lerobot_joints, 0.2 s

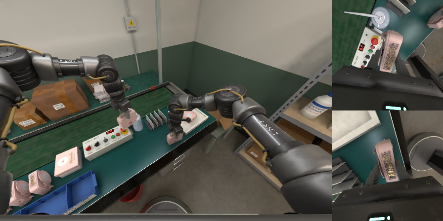R joints 83 2 -115 71 -64 1 45, 545 -57 83, 0 0 -100, -90 -44 0, 44. L joints 106 27 -117 93 -70 14 118, 562 236 265, 0 -1 -100, -61 -79 0, 41. Torso joints 797. Base. Head 0 46. Camera 131 0 744, 70 0 -72, 0 -100 0
{"right_j1.pos": 82.6, "right_j2.pos": 1.7, "right_j3.pos": -114.8, "right_j4.pos": 70.7, "right_j5.pos": -64.1, "right_j6.pos": 0.8, "right_j7.pos": 44.6, "right_grip.pos": 40, "left_j1.pos": 106.5, "left_j2.pos": 27.1, "left_j3.pos": -116.6, "left_j4.pos": 93.3, "left_j5.pos": -70.0, "left_j6.pos": 13.7, "left_j7.pos": 117.9, "left_grip.pos": 37, "t1.pos": 796.5, "forward.pos": 0.0, "left.pos": 0.0, "turn_left.pos": 0.0, "pan.pos": 0.0, "tilt.pos": 45.8}

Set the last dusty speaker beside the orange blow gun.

{"right_j1.pos": 82.6, "right_j2.pos": 1.7, "right_j3.pos": -114.7, "right_j4.pos": 70.7, "right_j5.pos": -64.1, "right_j6.pos": 0.9, "right_j7.pos": 44.6, "right_grip.pos": 38, "left_j1.pos": 106.6, "left_j2.pos": 27.1, "left_j3.pos": -116.6, "left_j4.pos": 93.4, "left_j5.pos": -70.0, "left_j6.pos": 13.7, "left_j7.pos": 117.9, "left_grip.pos": 32, "t1.pos": 796.6, "forward.pos": 0.0, "left.pos": 0.0, "turn_left.pos": 0.0, "pan.pos": -0.1, "tilt.pos": 45.8}
